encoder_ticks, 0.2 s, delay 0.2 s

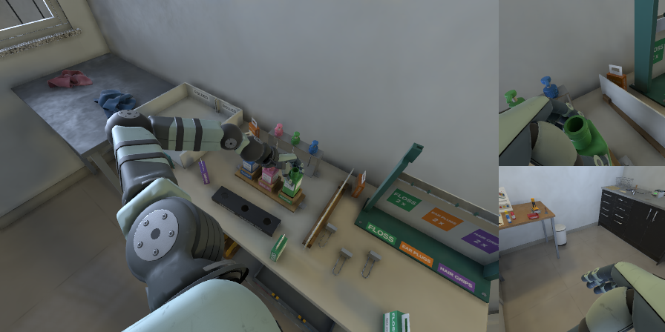R joints 167 8 18 93 83 -34 84, 468 -372 1325, 64 -26 -73, -57 -79 -21, 81, tips 13 -10 103, 18 89 104, 3 90 105, -11 90 102. L joints 109 97 51 118 24 9 -49, 446 352 945, 17 -53 -83, -95 -31 0, 39, tips 12 -13 104, 18 -64 106, 4 -64 106, -10 -64 102. Torso joints 789. Base. Head 58 50. Camera 94 67 1518, 34 54 -77, 85 -53 0
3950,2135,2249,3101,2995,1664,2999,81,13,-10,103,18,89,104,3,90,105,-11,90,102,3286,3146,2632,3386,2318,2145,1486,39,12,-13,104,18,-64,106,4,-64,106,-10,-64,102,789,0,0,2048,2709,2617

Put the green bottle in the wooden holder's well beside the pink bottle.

3951,2135,2249,3101,2996,1664,2999,81,13,-10,103,18,89,104,3,90,105,-11,90,102,3255,3115,2577,3360,2227,2148,1467,24,12,-35,100,18,-52,103,3,-57,104,-10,-61,101,789,0,0,2048,2708,2617
